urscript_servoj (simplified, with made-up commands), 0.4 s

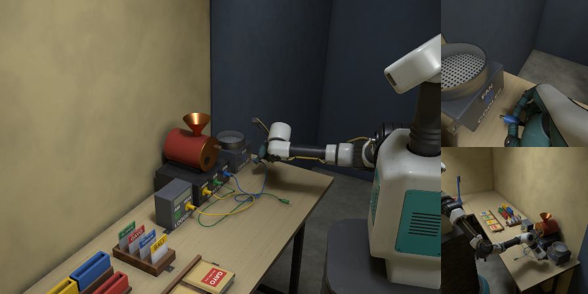R joints 1 56 82 22 -66 115, 427 -664 875, 50 6 -87, -19 -97 -17, 2, tips 18 34 106, 19 57 108, 6 45 63, -10 42 56, -22 41 51. Torso joints 364. Base. Camera 224 895 1782, 19 -86 -47, -98 -22 0
servoj([0.0150, 0.9720, 1.4303, 0.3911, -1.1442, 2.0124])
rq_move(250)
set_thumb([0.018, 0.034, 0.106])
set_index([0.019, 0.057, 0.108])
set_middle([0.006, 0.045, 0.063])
set_ring([-0.010, 0.042, 0.056])
set_little([-0.022, 0.041, 0.051])
set_torso([0.364])
set_base([0.000, 0.000, 0.0000])

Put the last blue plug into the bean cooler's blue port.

servoj([0.2870, 0.8284, 1.1415, 0.2532, -1.1570, 1.9030])
rq_move(255)
set_thumb([0.018, 0.041, 0.102])
set_index([0.020, 0.048, 0.103])
set_little([-0.021, 0.041, 0.051])
set_base([0.000, 0.000, 0.0004])
